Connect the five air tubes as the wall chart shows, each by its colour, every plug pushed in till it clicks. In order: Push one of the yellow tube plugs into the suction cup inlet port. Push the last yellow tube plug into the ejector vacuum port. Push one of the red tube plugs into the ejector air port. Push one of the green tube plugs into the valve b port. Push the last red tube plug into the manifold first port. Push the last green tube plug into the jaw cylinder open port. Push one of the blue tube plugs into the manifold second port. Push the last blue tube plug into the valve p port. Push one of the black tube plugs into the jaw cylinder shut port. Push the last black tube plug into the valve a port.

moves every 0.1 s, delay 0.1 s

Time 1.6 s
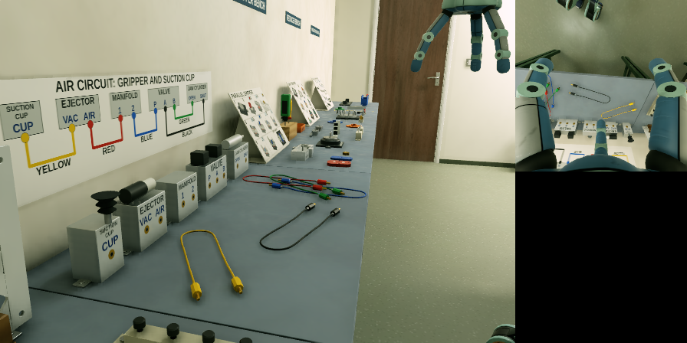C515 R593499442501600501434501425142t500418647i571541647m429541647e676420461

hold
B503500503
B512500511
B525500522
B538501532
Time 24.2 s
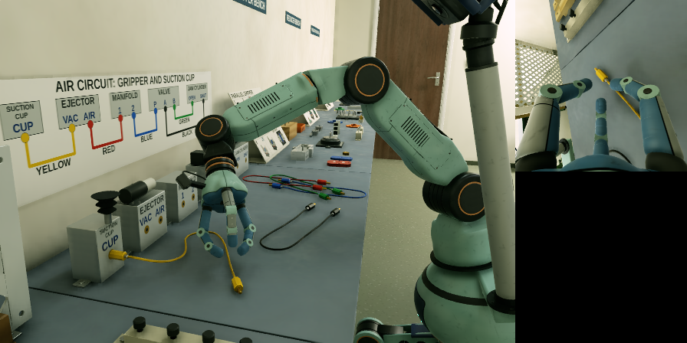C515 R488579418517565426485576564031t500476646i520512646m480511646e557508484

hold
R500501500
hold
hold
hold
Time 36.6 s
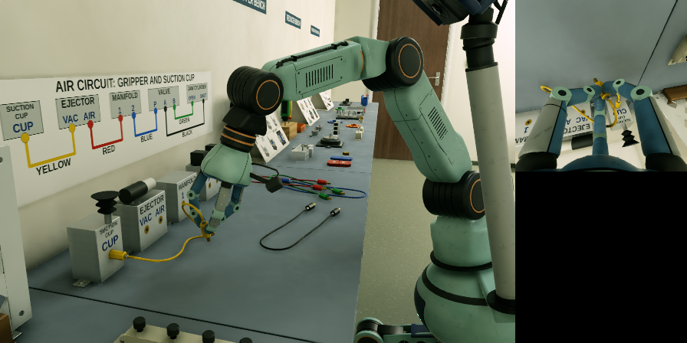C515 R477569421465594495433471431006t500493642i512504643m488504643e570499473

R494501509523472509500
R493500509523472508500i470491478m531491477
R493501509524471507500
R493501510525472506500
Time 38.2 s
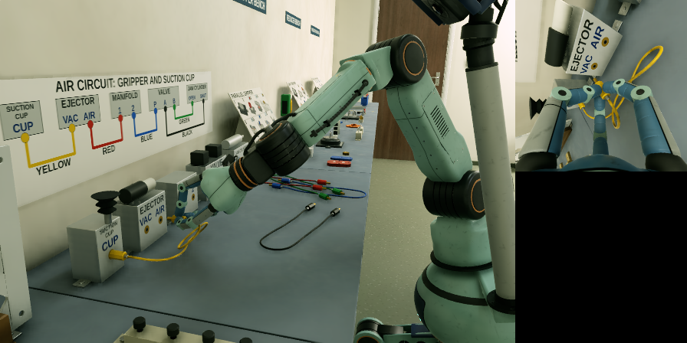C515 R461573439423559524555581479006t500492642i512504643m488504643e572498473

R483519506
R489513504
R494507502
Rt500506497i468491477
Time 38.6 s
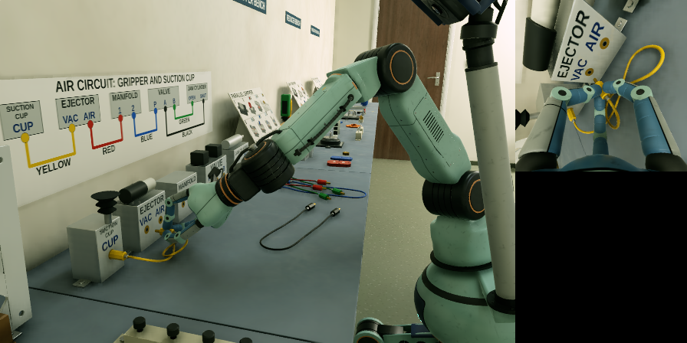C515 R455580441422558524556581483006t500492642i512504643m488504643e566502472

hold
hold
R500500500i468491476m532491475
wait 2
R498500501501499501500
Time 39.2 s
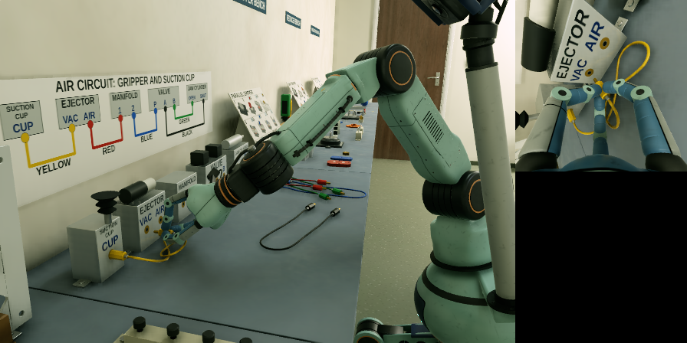C515 R455580441422558524556581483006t500492642i512504643m488504643e566502472

R495499502i468492476
R494499503500499501500t500505497
R494499503500499501500
R494500503
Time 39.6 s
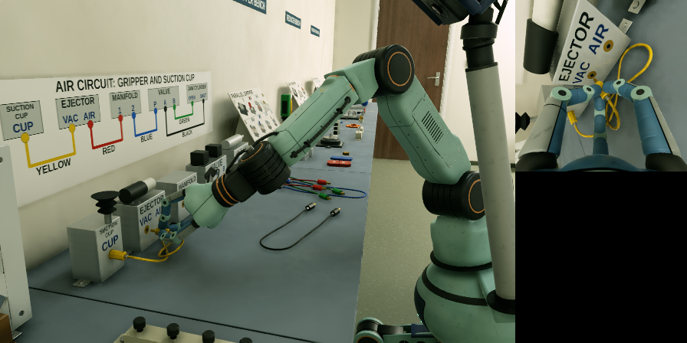C515 R453580442421557523555582484006t500492642i512504643m488504643e565503472

R495500502m532492475
R495500501t500505498
R495500501i468492477m532492476
R494500502
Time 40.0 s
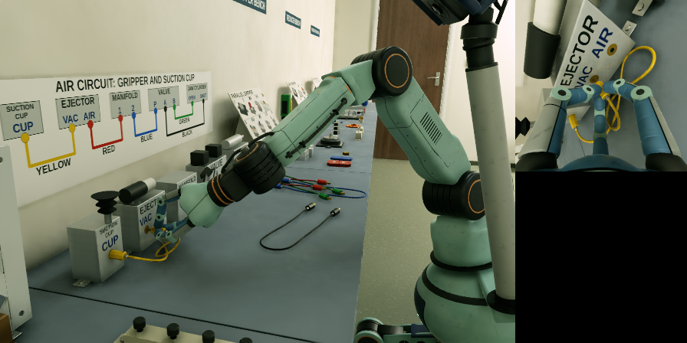C515 R450580443421557523555582484006t500492642i512504643m488504643e564504472

R493500503
R491500503i469492478m532493477
R491501503t500504498
R491501503i469492478
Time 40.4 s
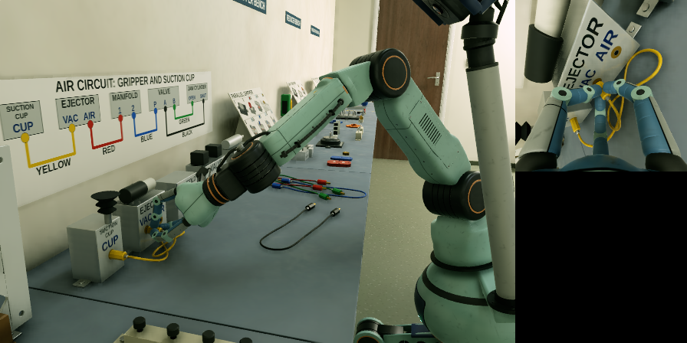C515 R448580443421557523555582484006t500493642i512505644m488505643e563505472

R491501503
R492502503t500502499
hold
R497501502
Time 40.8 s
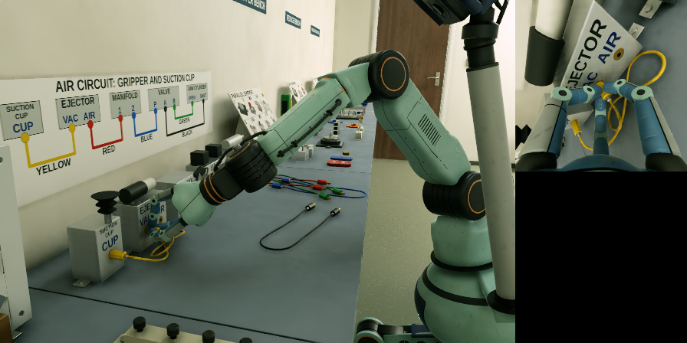C515 R447580444421557523555582484006t500493642i512506644m488506643e562505472

R500501501i468492477
R501501500m532491476
R502501500t500502499
Rm532492476
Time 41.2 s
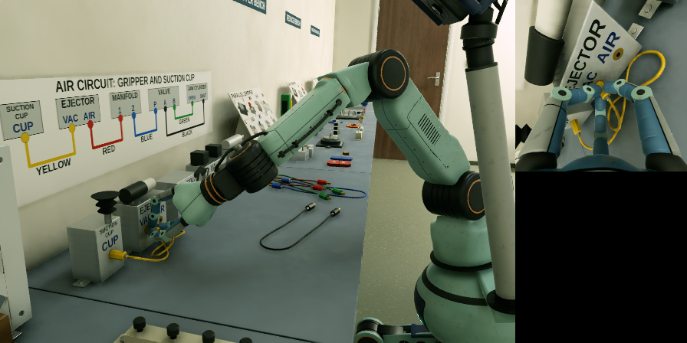C515 R447580444421557523555582484007t500492642i512505644m488505643e562505472

R502500500i467491475
Rm533492475
Rt500503499i466492474
Ri467492475
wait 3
Rt500501500i483494490m517494490
Rt500500499i499500500m501500500
Rt500498500i502501500m498501500
Rt500496500i503503500m497503500
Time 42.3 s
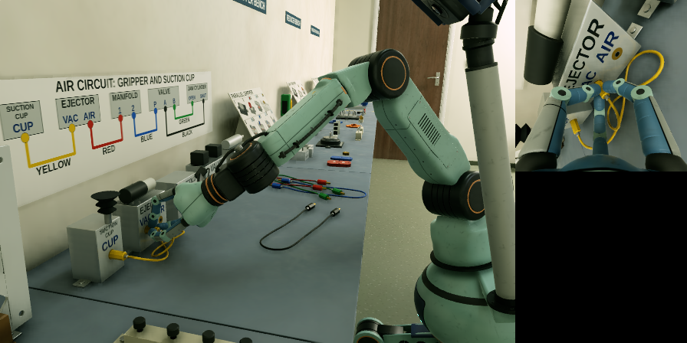C515 R448580444421557523554582484008t500491643i513504644m487504644e563505472

Rt500491501i505505500m496505500
Rt500490503i506506502m494507502
Rt500492503i504504502m496505502
Rt500495502i502503502
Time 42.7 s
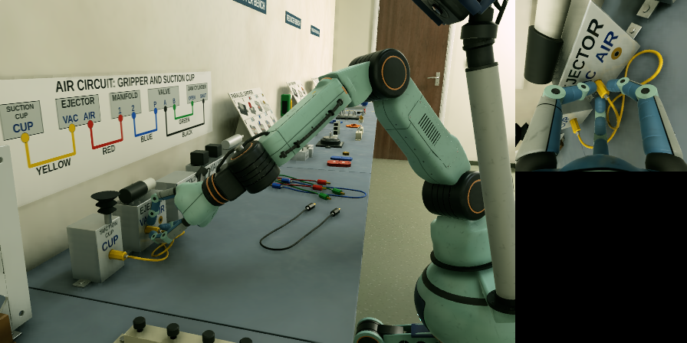C515 R448580444421557523554582484022t500482644i518509645m482509645e563505472

R503497499t500497501i501502501m499501501
R507491498t500496501
R513486497
R519482497499501500500
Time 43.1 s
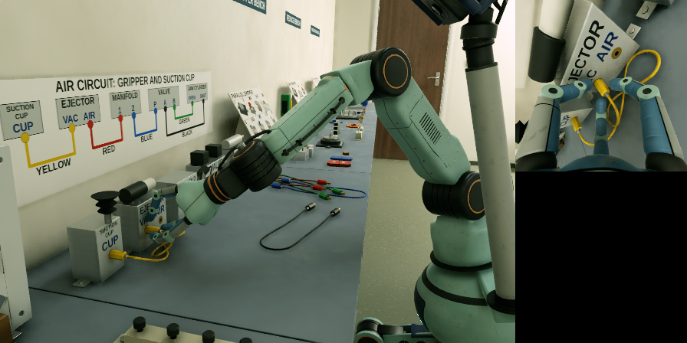C515 R449578443421557523554582484030t500477646i520512646m480512646e564503472

R522483503497505499500
R522488512495510498500
R521495522493516498500
R524499531490522497500
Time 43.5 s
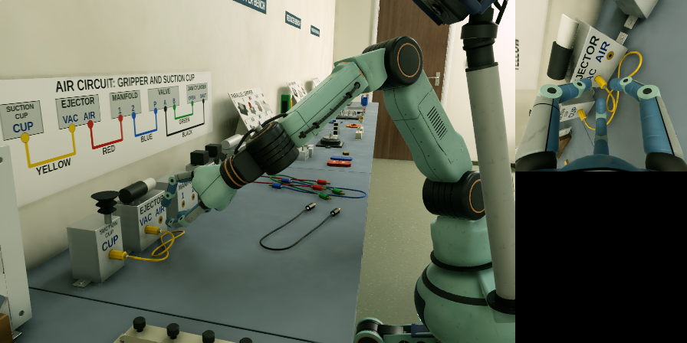C515 R460571446424559528553581474032t500476646i520512646m480512646e572497476

R526500537489527496500
R528500540489529496500
R528501540489530497500
R529501542489532497500
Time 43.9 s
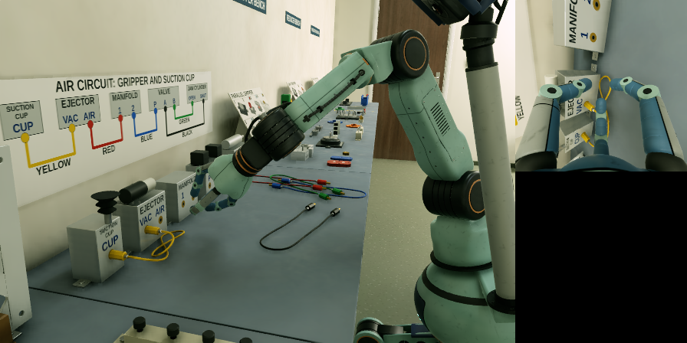C515 R470571461439567542542573446032t500476646i520512646m480512646e575495479

R528501542490533497500
R528501541491534497500
R528501542492535497500
R528500543493536497500
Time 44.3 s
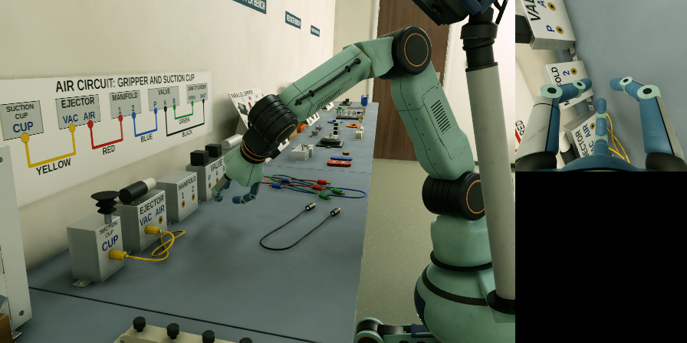C515 R484572479465576554511561422032t500476646i520512647m480512646e578493484

R528500543493537497500
R527501542494538497500
R528501544495539496500
R527501544496540496500
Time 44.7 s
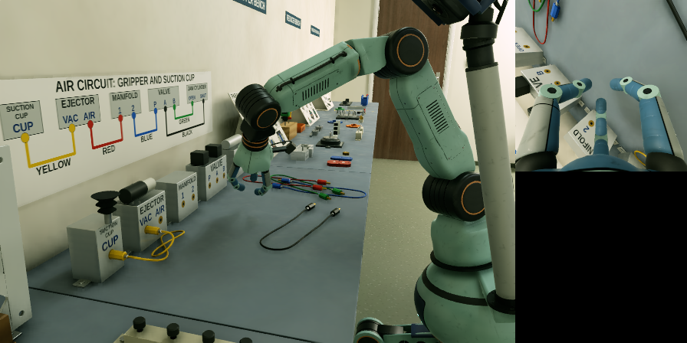C515 R497572498498583556469553421032t500476646i520512647m480512646e577493488

R527501544496541495500
R528501545497541494500
R528502545497541494500
R528502544498541494500
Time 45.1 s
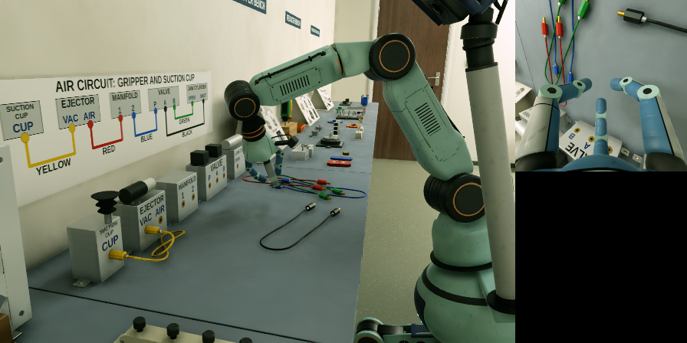C515 R512573519538585537428552454032t500476646i520512647m480512646e572496497

R528501545498541493500
R528501545497541492500
R528502544497539492500
R527502542497537492500
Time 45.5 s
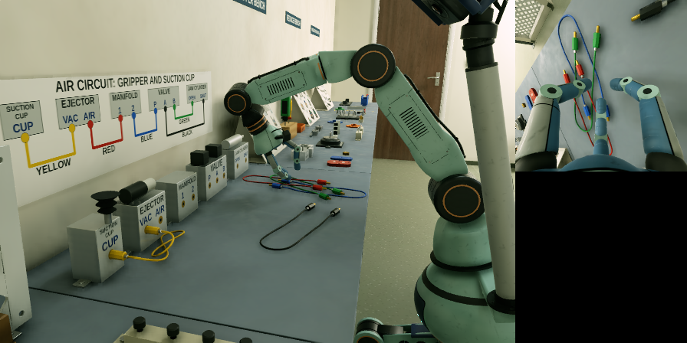C515 R524573535558581507419558495032t500476646i520512647m480512646e568500506

R523504534497531493500
R518508526498523494500
R512512517499515496500
R505516508499507498500
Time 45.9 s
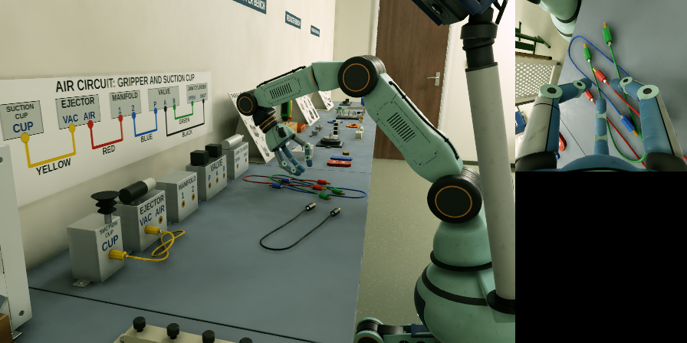C515 R534575549561574474432567529032t500476646i520512647m480512646e566506519

R502515503
R500510501500500500500
R500504500
hold
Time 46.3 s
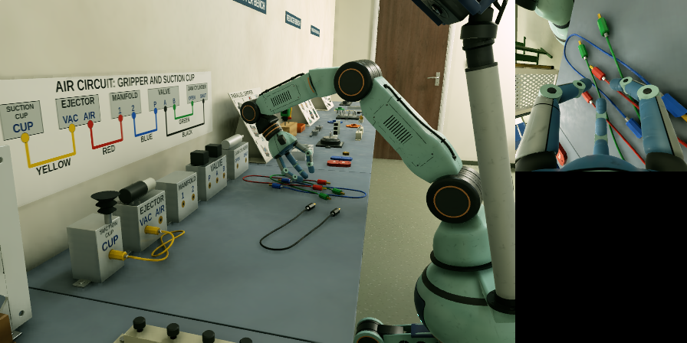C515 R536581551561573469435568533032t500476646i520512647m480512646e565509522

hold
hold
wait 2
R503501498t500502499i497498499m503498499
R506501496500499500500t500509497i488493495m512493495
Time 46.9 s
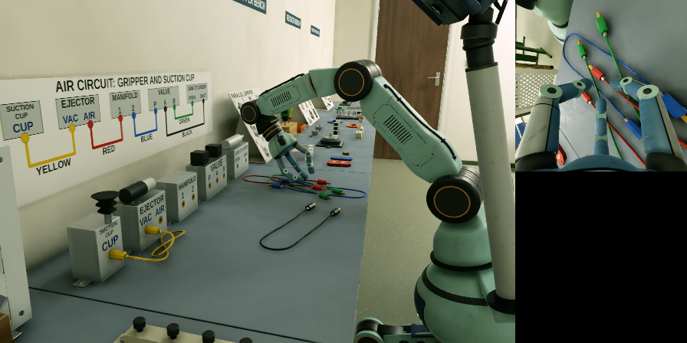C515 R536581551561573469435568533032t500476646i520512647m480512646e565509522

R509503492500498500500t500503499i496498498m504498498
R511506490500498500500t500509497i489493495m511494495
R510510492500498500500t500498501i502501502m498501502
R507512495500498500500t500496502i507504503m493504503
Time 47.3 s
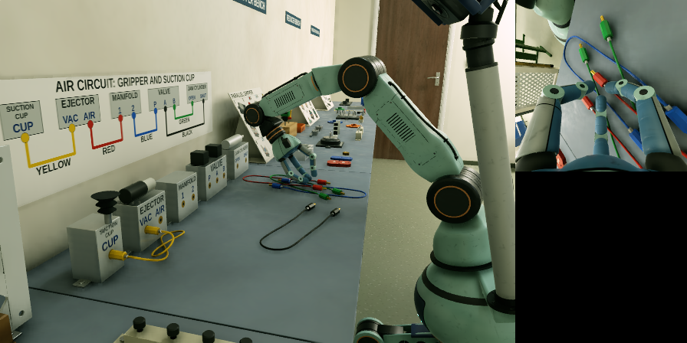C515 R540582548561573470434568531015t500482644i512507643m488507643e567505520

R503511498
R501508499i505503502m495503502
hold
R502502499
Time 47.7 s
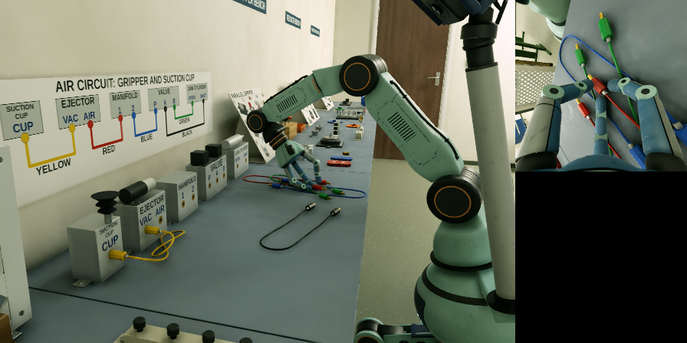C515 R541587547562573472433568530025t500478646i518509646m482509645e567505519

R505502498i502502501m498503501
R507502497i503503502m498503502
R507502497m497504502
R506502497i503504502
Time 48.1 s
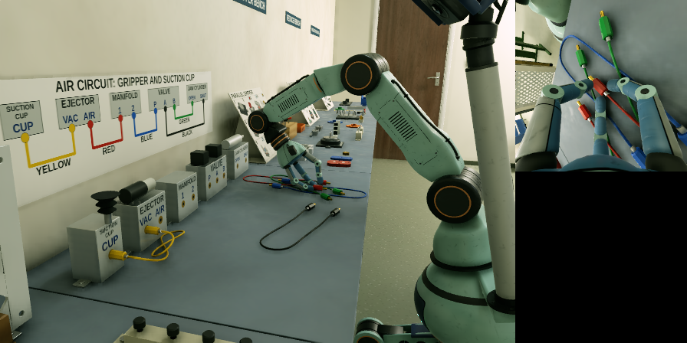C515 R543587546562573472433568530025t500478646i517509646m483509645e569504518

R504503498m497505502
R502504499t500504501i499501502m501501502
R502504500t500505498i494498498m506498498
R502504500t500514494i483492492m517492492
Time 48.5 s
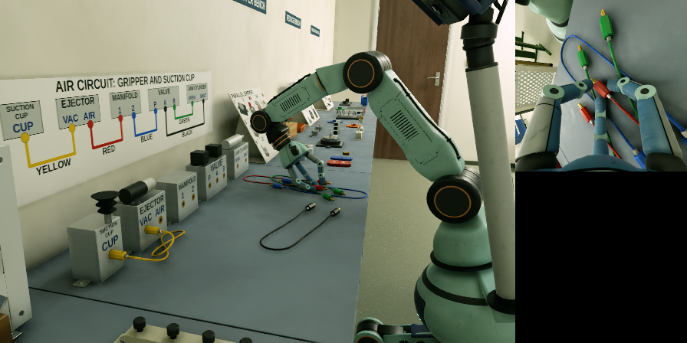C515 R544587545562573472433568530024t500479647i517508646m483508646e569503518

R501503500t500519490i476489486m524489486
Rt500513494i481491489m518492489
Rt500505498i489496495m511497495
Rt500505498i488496494m512497494
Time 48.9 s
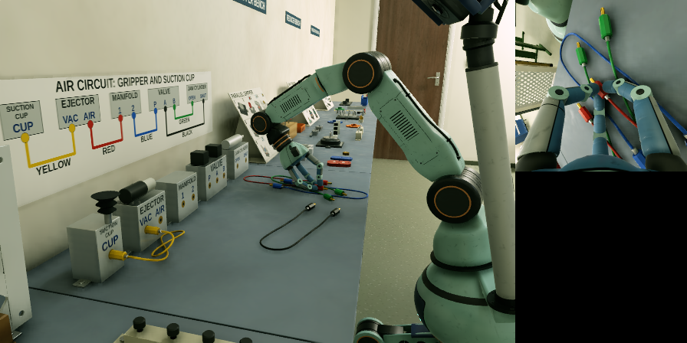C515 R545587545562573472433568530009t500489643i513504644m487504644e569503518

Rt500512493i478491486m521491487
Rt500517490i473488481m527488481
R500502500
Rt500517490
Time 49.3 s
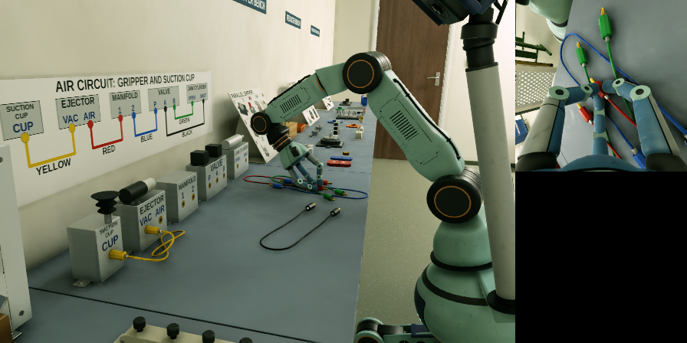C515 R545587545562573471434568530009t500489643i512503644m488503644e569503518

Ri473489481
hold
hold
R500499500t500518490i472488480m527489481
R499493500
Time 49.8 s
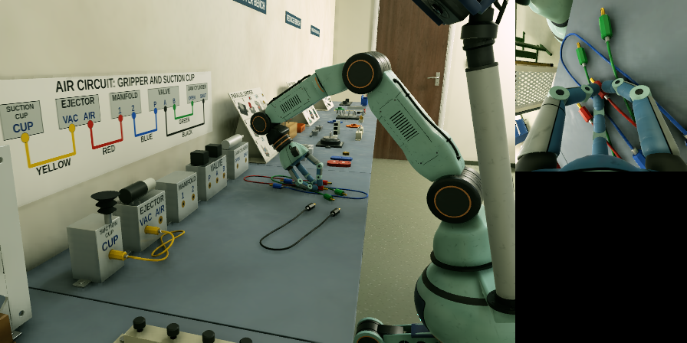C515 R545587545562573471434569530008t500489643i512503644m488503644e569503518

R498480501
R496468501500499500500m528488479
R493463497501495501500
R490465491502490502500
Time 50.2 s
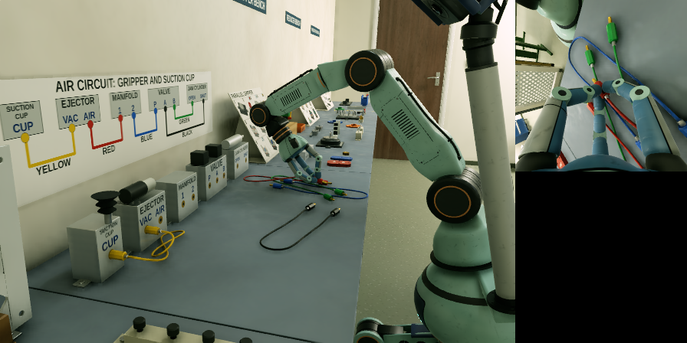C515 R544579546562573472433568530006t500492642i512504644m488503644e571502517

R484476481503481504500
R479488472503472506500
R475495465503464507500
R474498461503459508500
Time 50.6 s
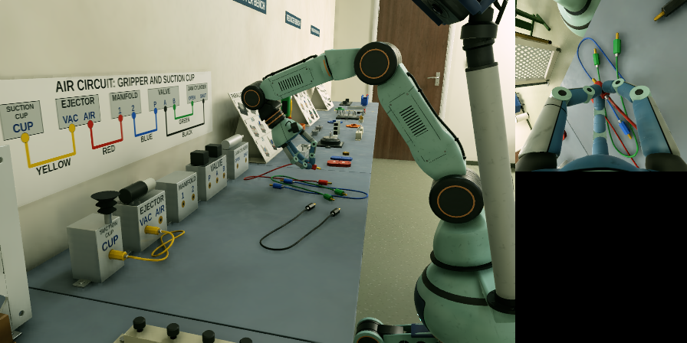C515 R535568537562579498422562507006t500492642i512504644m488504644e575496505

R473499459503458508500
R472499459503457507500
R472500460503457507500
R473500461503458506500
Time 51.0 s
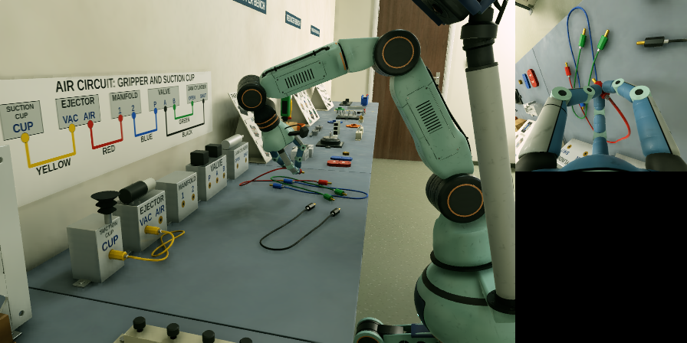C515 R522568520541583537427554458006t500492642i512503644m488504644e581491495

R473500461503458505500
R474500461503460504500
R474500461504461504500
R473501461505461503500
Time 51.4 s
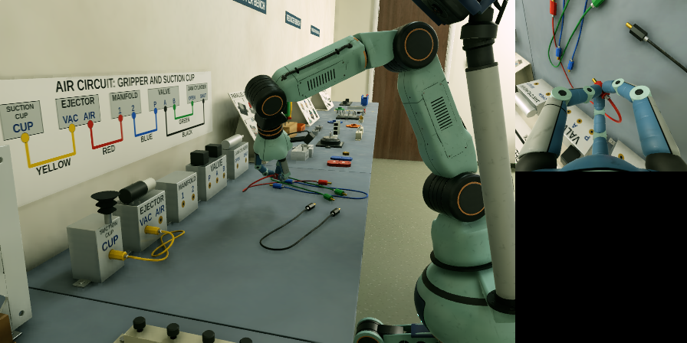C515 R511568506510583555457553427006t500492642i512503644m488504644e585489492

R473501462506462503500
R473501463507463503500
R473500464508465502500
R472501463508465502500
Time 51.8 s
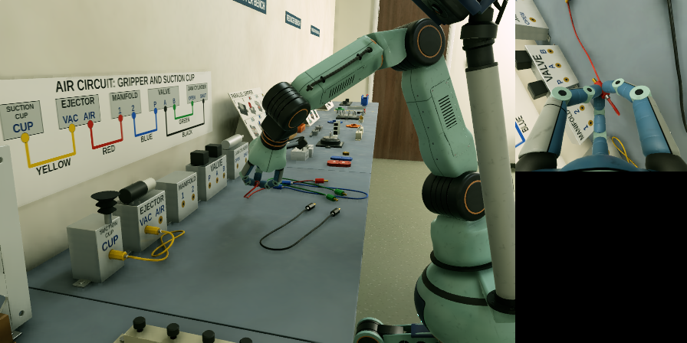C515 R498568489473577558501560420006t500492642i512503644m488504644e587488489

R472501464509466502500
R472501465510468502500
R471501464511468502500
R471502465511470502500
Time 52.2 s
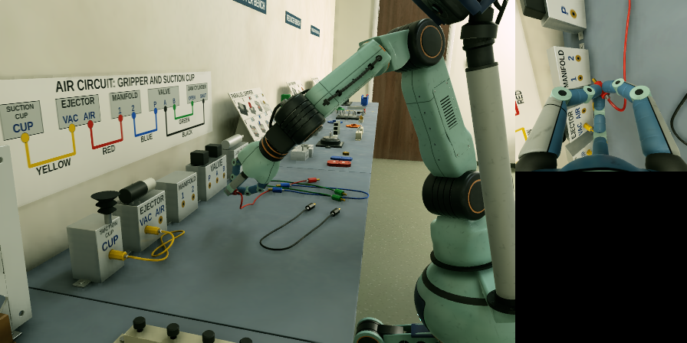C515 R485568472444569547537571440006t500493642i512503644m488504644e585489487

R471503468511472503500
R471506473510476503500
R472513482507482502500
R472520492505488502500
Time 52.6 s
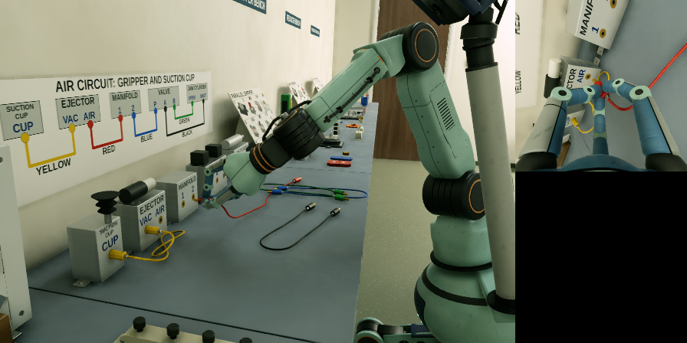C515 R472569456426560530554580473006t500493642i512503644m488504644e581491483

R475523500503494501500
R480521505
R487515506
R493508504499500501500
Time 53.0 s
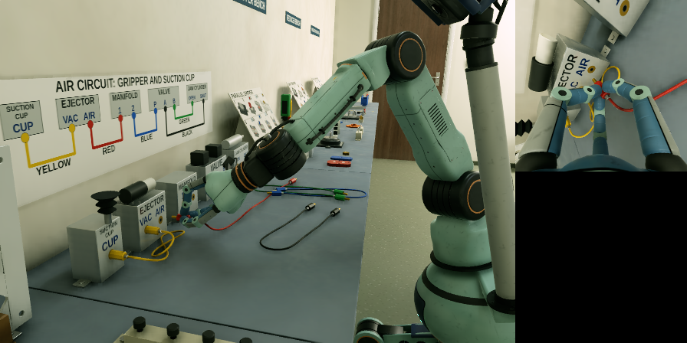C515 R461578454423558524556581483006t500493642i512503644m488504644e572496479

R497503502
Rt500514491i471488479
R500500501500500500500
hold
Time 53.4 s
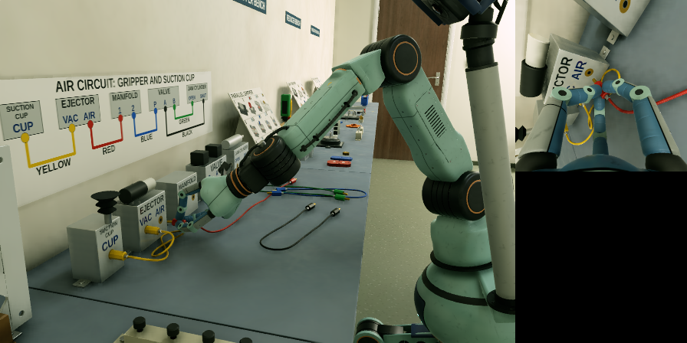C515 R459580455422558524555581483006t500493642i512503644m488504644e571497479

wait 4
R497500501500501500500
R494499501500502499500
R493499501500502499500
R494500501500502500500
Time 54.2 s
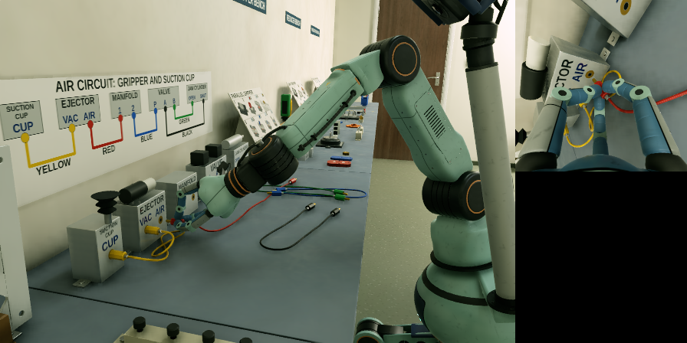C515 R458580455423558525556581482006t500493642i512504644m488504644e570498479

R494500502
R495500502500501500500
R495499501
R495500501
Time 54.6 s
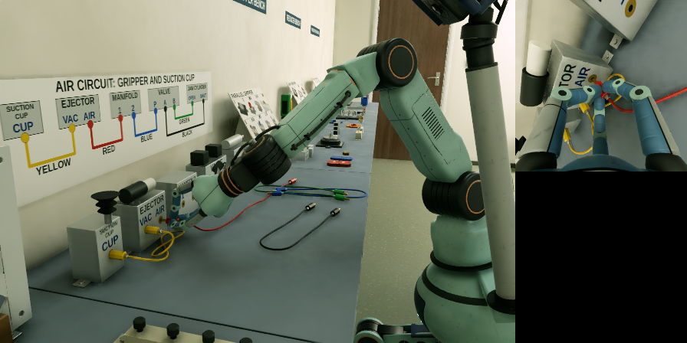C515 R455580456423559526555581481006t500493642i512503644m488504644e568499478

R495500502
R495500502
R493500502
R491501503
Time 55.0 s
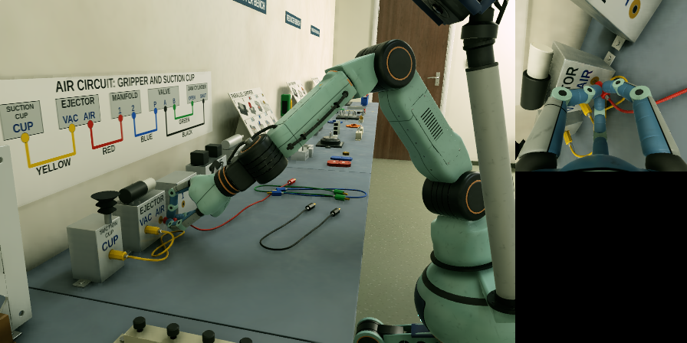C515 R454580456424559527555581481006t500493642i512504644m488504644e567500478

R491501503
R490501503
R490501503t500511493i471487478m528486479
R494501502
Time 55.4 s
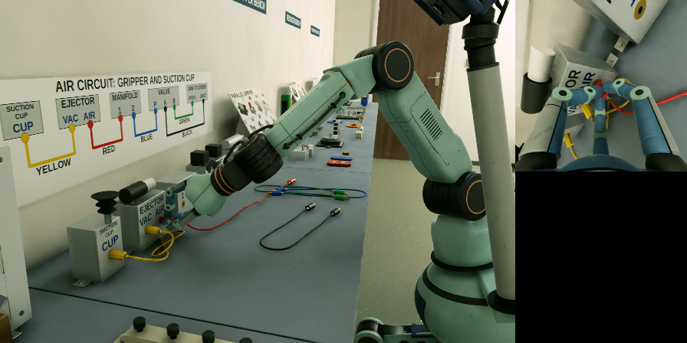C515 R452580457424559527556581481005t500494641i512504644m488505644e566501477

R497501501t500512492i472486479
R500501500
R501501500
R502500500
